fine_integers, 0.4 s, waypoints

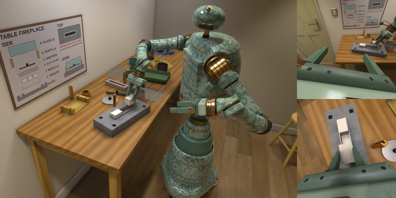R 485 59 133, 35 35 -87, 70 -71 -1, 37. L 327 451 301, 87 -42 -26, -49 -82 -29, 110. Base. Camera 572 1169 761, -15 -85 -50, -99 14 6
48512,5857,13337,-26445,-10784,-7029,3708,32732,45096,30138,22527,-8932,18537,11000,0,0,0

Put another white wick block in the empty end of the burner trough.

48434,5764,12609,-26494,-10852,-7143,2914,32729,45060,30151,22525,-8935,18542,11000,-4,-18,-2
